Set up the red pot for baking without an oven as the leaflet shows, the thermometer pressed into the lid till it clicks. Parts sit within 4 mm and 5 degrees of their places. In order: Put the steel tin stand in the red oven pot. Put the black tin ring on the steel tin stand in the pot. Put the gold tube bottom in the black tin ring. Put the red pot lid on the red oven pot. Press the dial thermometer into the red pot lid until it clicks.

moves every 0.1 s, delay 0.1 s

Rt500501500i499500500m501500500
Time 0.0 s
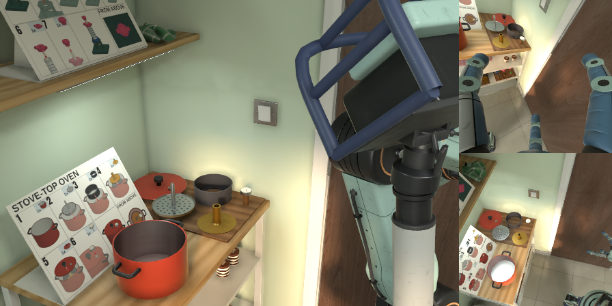C524 R601628510461545580592516536142t500418647i571541647m429541647e553572418

R494502500t500512500i490494500m510494500
R484504500
R473507501499499499500t500511499i491495499m509495499
R476506501t500507499i491495499m509495499
R489503500499500499500t500506500i490495500m510495500
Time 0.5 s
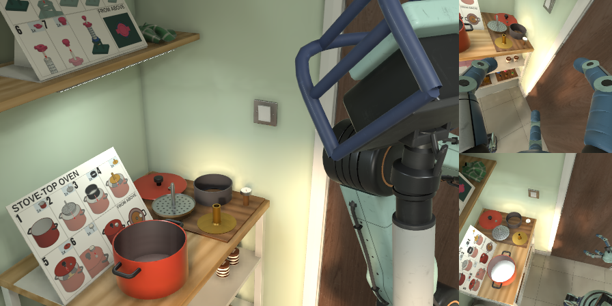C524 R593630511461546580592516536121t500431647i560534647m440534647e551574412

Rt500505500i490494500m510494500
Rt500505500i489494500m511494500
R500500500t500507500i490494500m510494500
Rt500508500i490494500m510494500
Rt500509500i496497500m504497500
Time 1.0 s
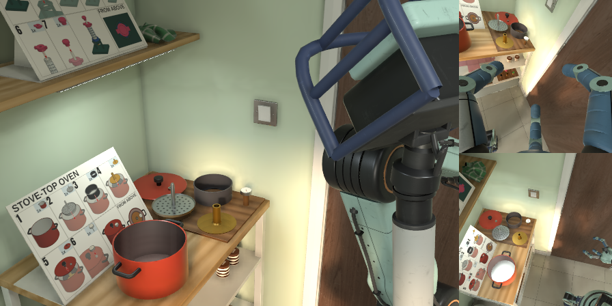C524 R591630511461547579592515536092t500441647i544526647m456526647e550575409

Rt500509500i496498500m504498500 B501499500
Rt500509500 B505495500
Rt500502500i493496499m507496499 B511489501
Rt500513498i479488495m521488495 B517483501
Rt500506499i494496499m506496499 B522477501
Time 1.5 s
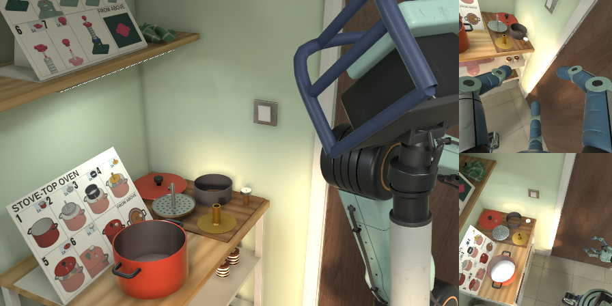C524 R591630515461547580592515536073t500452647i537521646m463521646e550575412

Rt500501500i506503501m494503501 B527473501
B530469501
B533467501
B534466502
B535465502
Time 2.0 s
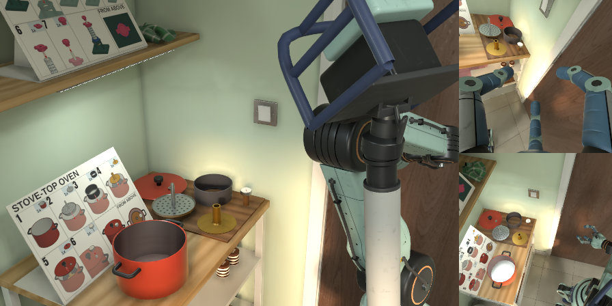C524 R587630538461547579592516536073t500455646i538522646m462522646e547575433

B535465502
B534466501
B532468501
B528471501
B523476501
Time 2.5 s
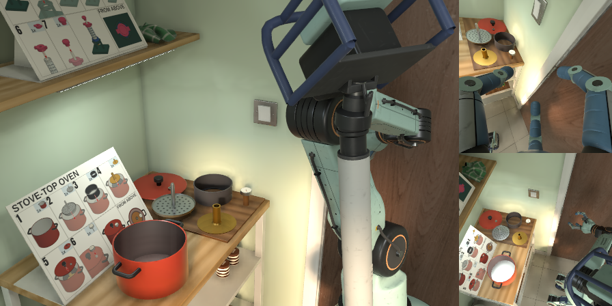C524 R582631564460547579592516537074t500455646i539522646m461522646e542575459

B519480501
B514486501
B509491501
hold
hold
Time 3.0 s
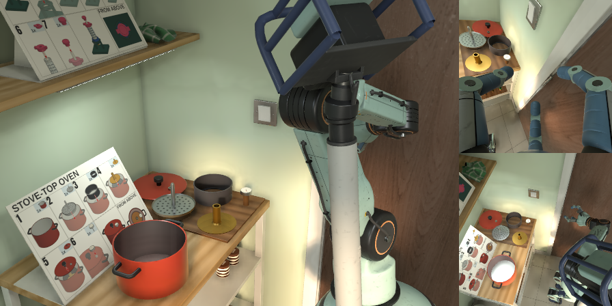C524 R580631576460547579592515537074t500455646i539522646m461522646e540575472

B500500500
B502498500
B503497500
B504496500
B504496500
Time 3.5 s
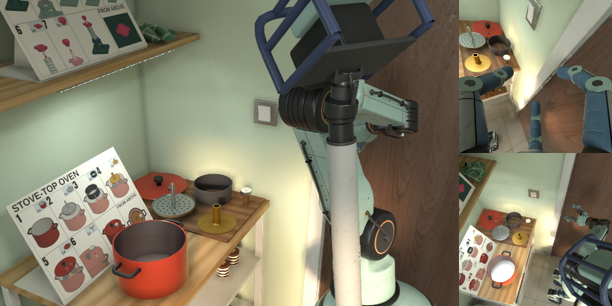C524 R580630576460547579592515537074t500455646i539522646m461522646e540575473

B505495500
B505495500
B506494500
B506494500
B506494501
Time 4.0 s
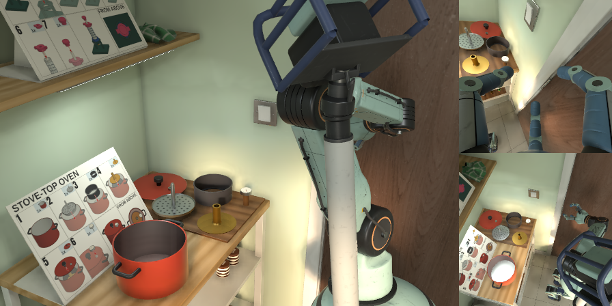C524 R579630580460547579592515537074t500455646i539522646m461522646e540575477

B507493501
B507493500
B507493500
B507492500
B508492500
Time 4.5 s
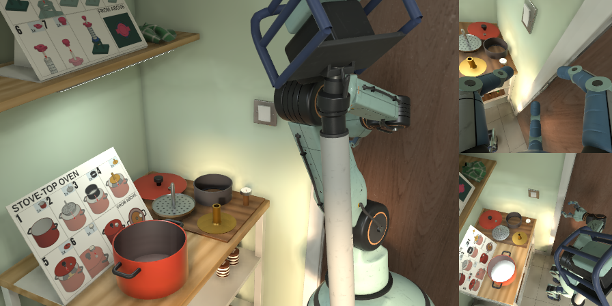C524 R578630585460547579591515537074t500455646i539522646m461522646e539575482

B508492500
B508493501
B507493501
B507493500
B506493500
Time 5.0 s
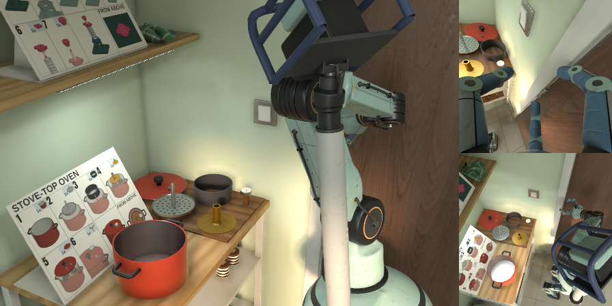C524 R577630591460547579591515538074t500455646i539522646m461522646e538575488

B506493500
B506494501
B506495500
B505495500
B504496500
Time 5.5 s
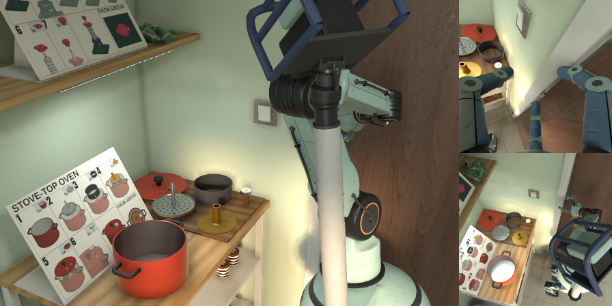C524 R576630596460547579591515538074t500455646i539522646m461522646e537575493

B504496500
B503497500
B502498500
B502498501
hold
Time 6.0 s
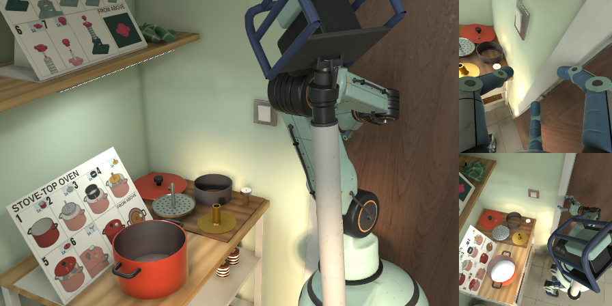C524 R576630598460547579591515538074t500455646i539522646m461522646e536575495

hold
hold
B501499500
B502498500
B503497500
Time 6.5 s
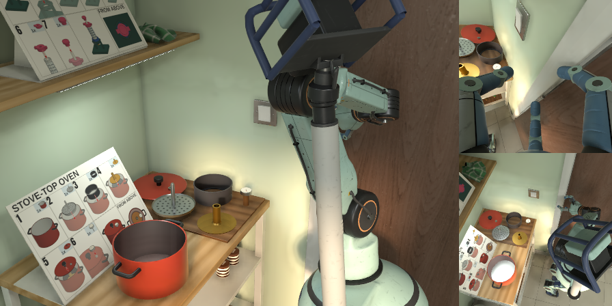C524 R575630598460547579591515538074t500455646i539522646m461522646e536575496

B503497500
B503497500
B503497500
B503496500
B503496500
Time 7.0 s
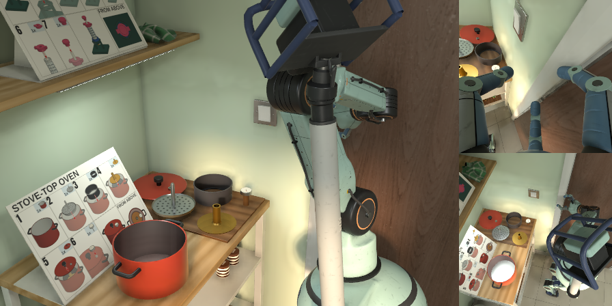C524 R575630601460547579591515538074t500455646i539522646m461522646e536575498

B503497500
B503498500
B502498500
B502499500
hold
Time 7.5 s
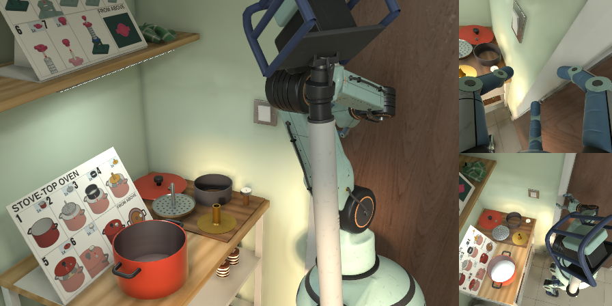C524 R575630603460547579591515538074t500455646i539522646m461522646e536575500

hold
hold
hold
hold
hold
hold
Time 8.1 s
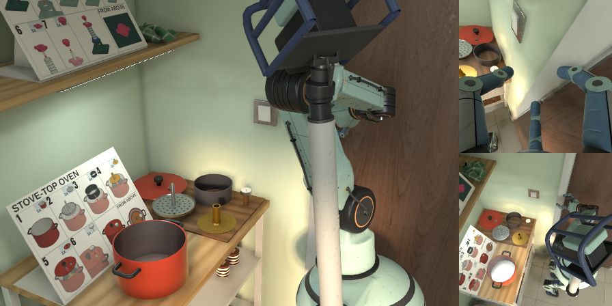C524 R575630603460547579591515538074t500455646i539522646m461522646e535575500

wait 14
R498503496500497500500
R497507492499492499500
R496512488499488499500
R496516485499485499500
R497521483498483499500
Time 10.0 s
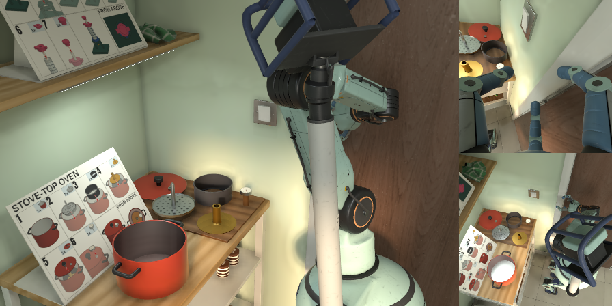C524 R573633600452548574587515547074t500455646i539522646m461522646e537574504

R499527481497482499500
R501531482495482497500
R499535485494483496500
R492537493492485494500
R484538501491487492500
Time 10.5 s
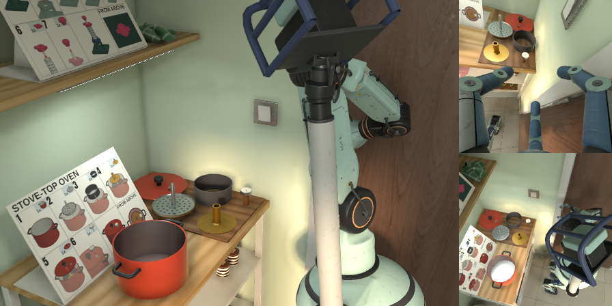C524 R571649590434554552568516571074t500455646i539522646m461522646e551568517

R472534509491490491500
R463529515491494491500
R457523518492498491500
R454519519493501492500
R452515518494503493500
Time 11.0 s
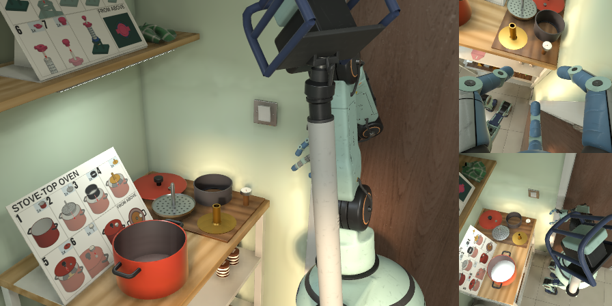C524 R555667595436571530559520579074t500455646i539522646m461522646e559566520

R451511518495504493500
R450506518495505493500
R449502517495506494500
R449497517496506494500
R448492516497506494500
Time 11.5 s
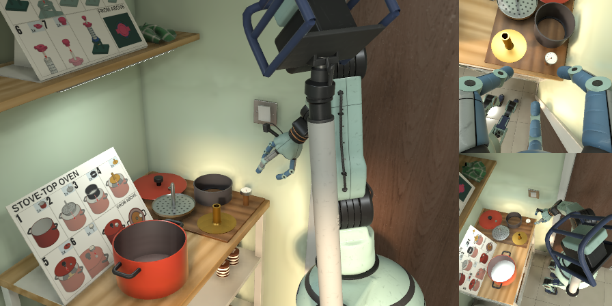C524 R528674606449582525566520572074t500455646i539522646m461522646e563566523

R447488514497506495500
R447486512496505496500
R448486510496504496500
R447486507496503496500
R447487504497502497500
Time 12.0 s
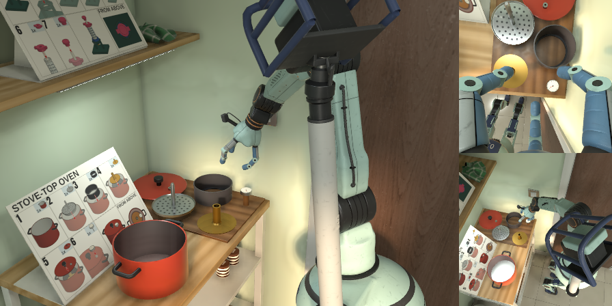C524 R500669614460589522574517565074t500455646i539522646m461522646e559567533

R446487502497501497500
R446489500497501497500
R447492499496500498500
R451494497497500499500
R457496496498499499500
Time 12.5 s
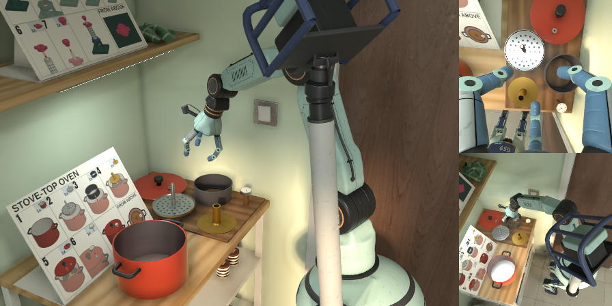C524 R471663615467593517577516562074t500455646i539522646m461522646e546573544

R466498496498499499500
R475499497498499500500
R487500498
hold
hold
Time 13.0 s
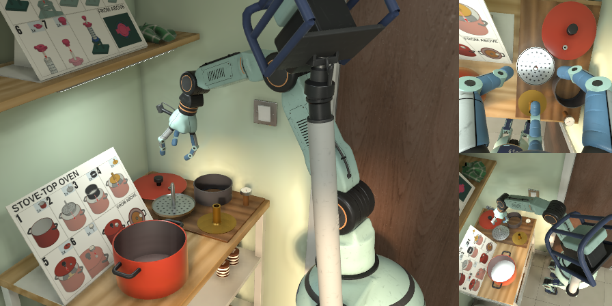C524 R454662614469594513576517562074t500455646i539522646m461522646e537578549

R501500500500500500500
R500501501t500506500i495497500m505497500
R497508501t500512500i490494500m510494500
R495516502t500512500i490494500m510494500
R494525503t500512500i490494500m510494500
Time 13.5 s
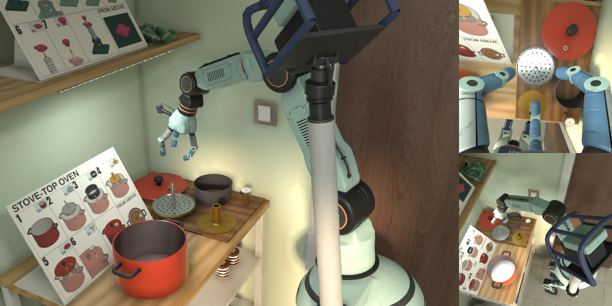C524 R454663614469594513576517562065t500460646i535520647m465520647e536578550

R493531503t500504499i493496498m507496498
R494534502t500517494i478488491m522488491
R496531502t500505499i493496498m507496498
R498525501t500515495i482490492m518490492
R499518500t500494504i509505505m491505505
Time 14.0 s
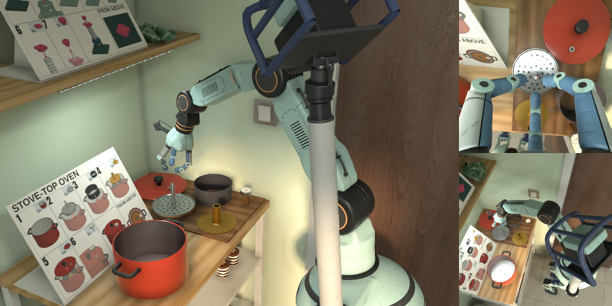C524 R451679615469594513576517562022t500478643i515509642m485509642e530583555

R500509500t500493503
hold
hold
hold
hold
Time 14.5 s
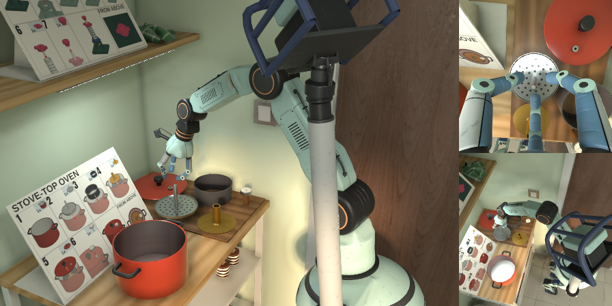C524 R451684615468594513576517562039t500472646i524514647m476514647e529585556

hold
R507502494
R513504488
R514507488
R511512491
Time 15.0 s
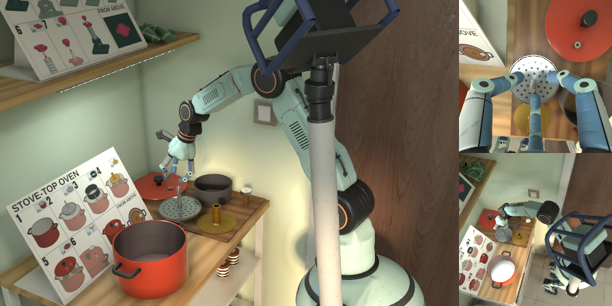C524 R453685613468594513576517562040t500472646i524514647m476514647e531583554

R506519495
R502523498
R500522500
R500517500
R500509500
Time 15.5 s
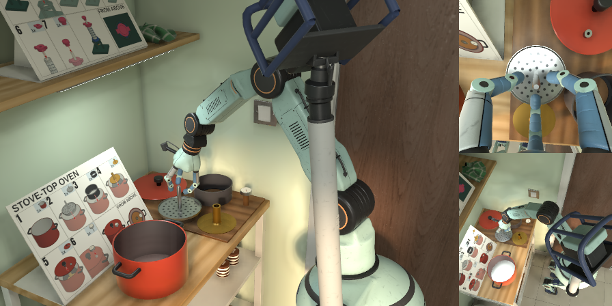C524 R456695610469594513576517562040t500472646i524514647m476514647e529584555

hold
hold
hold
Rt500505500i495497500m504497500
hold
Rt500505500m505497500
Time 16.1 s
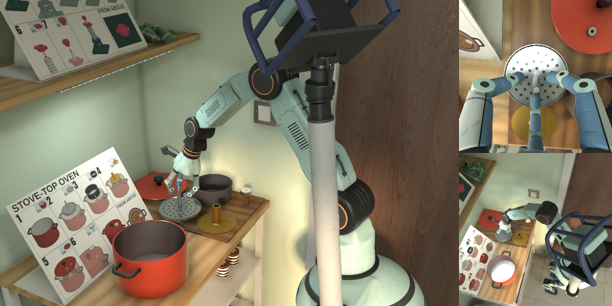C524 R456697610468594513576517562036t500474646i522513647m477513647e529585556

Rt500505500i495497500m505498500
Rt500505500i495497500m505498500
Rt500505500i495497500m505497500
Rt500505500i495497500m505497500
Rt500505500i495497500m505497500
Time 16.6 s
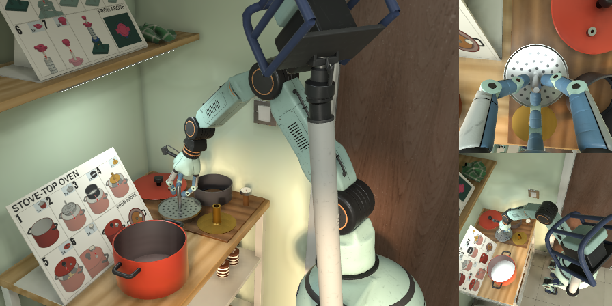C524 R456697610468594513576517562020t500482646i515509647m484509647e529585556

Rt500505500i495497500m505497500
Rt500505500i495497499m503498499
Rt500505500i499500499m500500499
Rt500503499i493497497m506497497
Rt500508495i486492492m515492492
Rt500513491i479488486m522488487
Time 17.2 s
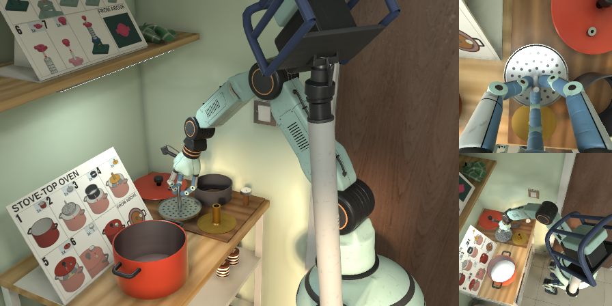C524 R456697610468594513576517562011t500488647i512507647m487507647e529585556

Rt500515491i478488485m522488486
Rm521489487
Ri479489486
hold
hold
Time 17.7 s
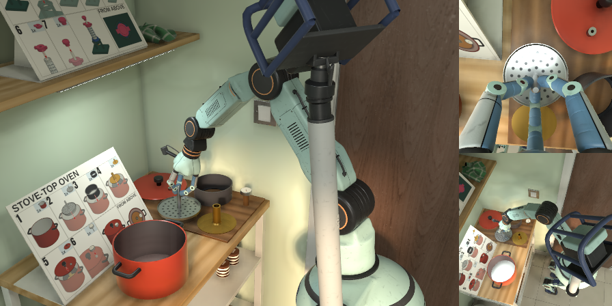C524 R456697610469594513576517562009t500488646i511505647m489506646e528585556

R500490500
R500479499
R501468497
R502460493
R502457484
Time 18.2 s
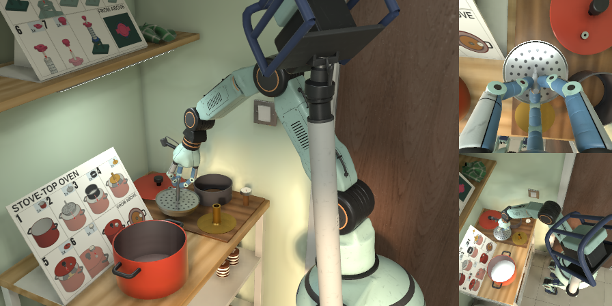C524 R456687609469594513576517562008t500488646i511505646m489506646e531582553

R503460475500499499500
R505466466
R506472459499499499500
R507477455499499499500
R507481453
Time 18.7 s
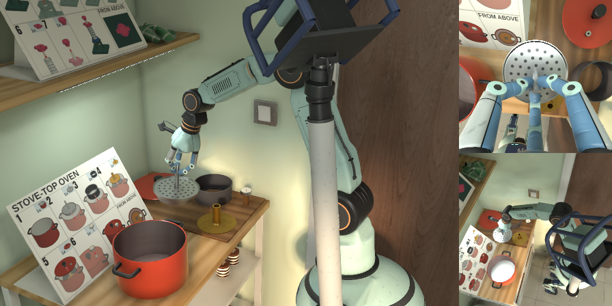C524 R458668592469594512576516563008t500488646i511505646m489506646e542573541

R504484453499499499500
R502486452499499498500
R498488451
R495489452499499499500
R491491452i479490487m521490487
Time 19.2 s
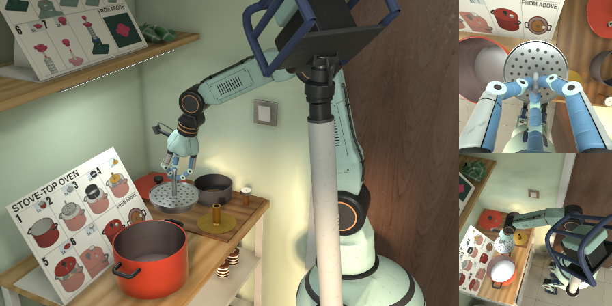C524 R458660565471595512575515564008t500488646i511505646m489506646e552568531

R487494452499499499500
R483497453
R480500455499499499500
R480504459
R483506465
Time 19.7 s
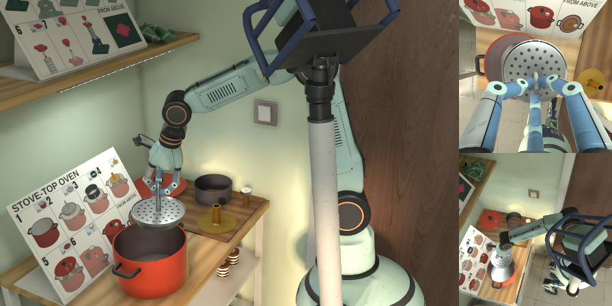C524 R449659540473596511575514565008t500489646i511506646m489506647e549569528

R489509476
R494511486
R498508495
hold
hold
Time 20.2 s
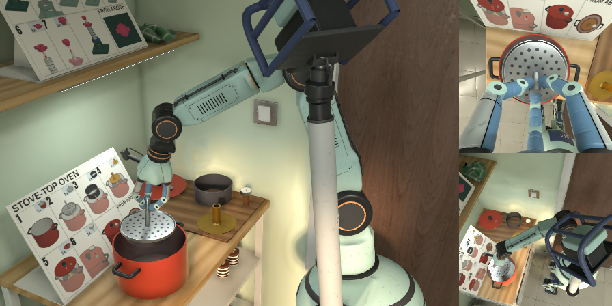C524 R444663530473596510574514565008t500489646i511506646m489506647e543571526

hold
R498508498499500499500
R497519497499500497500
R497529498500500495500
R498536500500500495500
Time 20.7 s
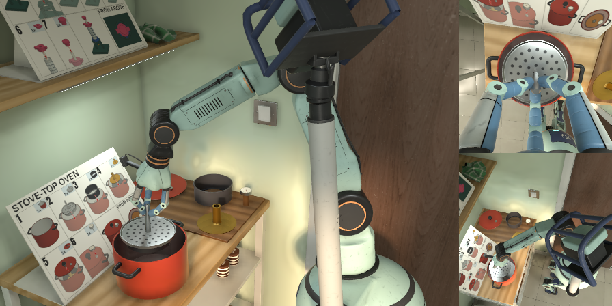C524 R443669530476597509575513565008t500489646i511506646m489506647e540572526

R500540500
R501540500500500499500
R501537500
R500532500
R500524500
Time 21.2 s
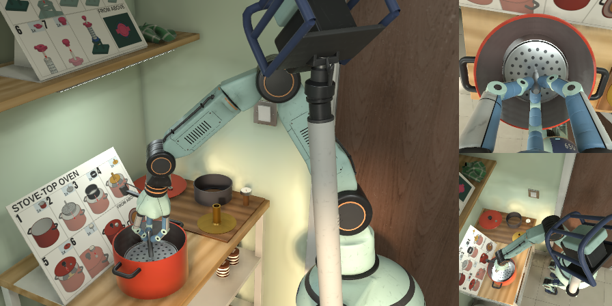C524 R443690530480597509575510565008t500489646i511506646m489506647e528577526

R500516500
R500510500
R501507500
R500503500
hold
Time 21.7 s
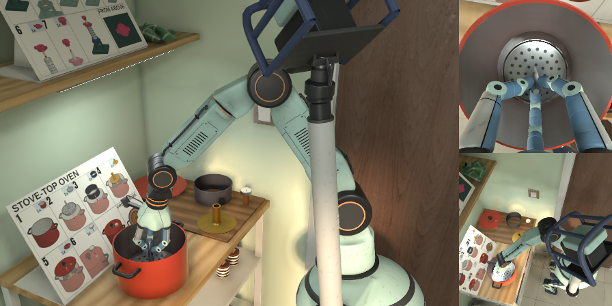C524 R443698530479597509575510565008t500489646i511506646m489506647e523580526

R500500500
hold
Rt500511495i483493491m517493491
Rt500504498i494497497m506497497
Rt500499500i501500500m499500500
Rt500497500i503501500m497501500
R500500500t500495500i504502500m496502500
Rt500486500i511507499m489507499
R500498500t500488500m491506499
R500492500i507505500m494504500
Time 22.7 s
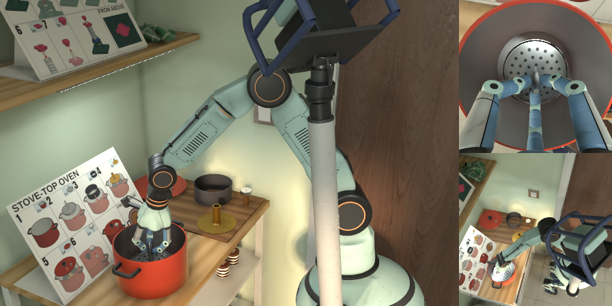C524 R443698530479597509575510565020t500482646i516508647m484509647e523580526

R500484500t500498500
R500476500
R501471500
R500472499
R500477499
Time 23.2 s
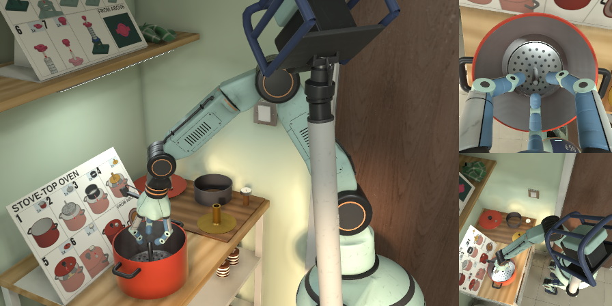C524 R443688530479597509575510565036t500474646i523513647m477513647e528577526

R500487500
hold
hold
hold
Rt500496502i503502501m496502501
Rt500474505i522513504m478513504
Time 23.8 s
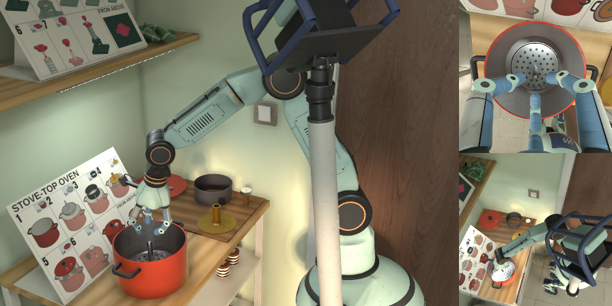C524 R443682530479597509575510565036t500474646i523513647m478513647e532575526

Rt500444498i549528498m451528498
Rt500432485i562536485m438536485
Rt500443477i553530478m447531478
Rt500468481
hold
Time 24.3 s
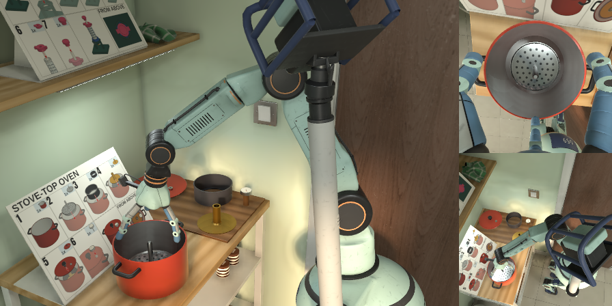C524 R443682530479597509575510565142t500404637i582548640m418547640e531575526

Rt500495495
Rt500494494i501501498
hold
Rm500500499
R501497503t500512509i489494508m511493508
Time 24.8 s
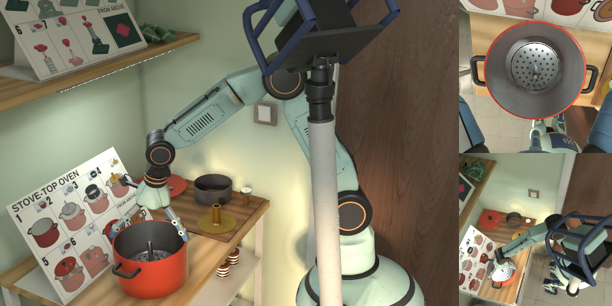C524 R443682530479597509575510565142t500391628i595555629m405555629e531575526

R502492507i488493509
R505490517t500510508i489494508m510494507
R510495530500499499500t500511508i492495506m508496505
R513500541499498498500i494497505m506497505
R515504548499497498500t500504503i495497504
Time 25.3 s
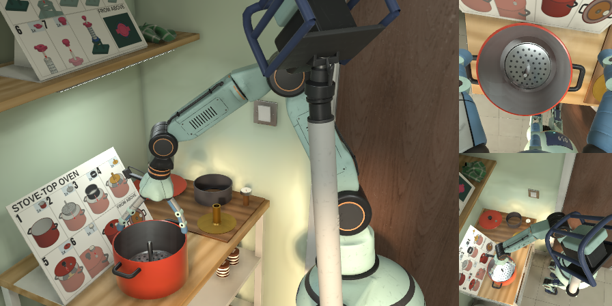C524 R446679537480598509575509566142t500404638i583548638m417548638e535574528

R516507550500497497500t500503502i496498503m504498503
R516508550500496496500t500503501i494496503m506497503
R516508551500496496500t500502501i499499501m502499501
R516507551500496496500t500504501i492495504m509495504
R516507551500496496500t500498499i501501500m499500500
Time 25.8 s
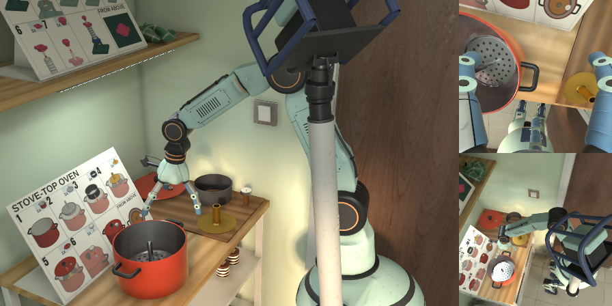C524 R456682564485599506571507570142t500412642i576544643m424544643e536574536

R516507551500496497500t500499500i502501499
R516508550500495497500
R516508551500495496500
R516508551500496496500
R516508551500496497500
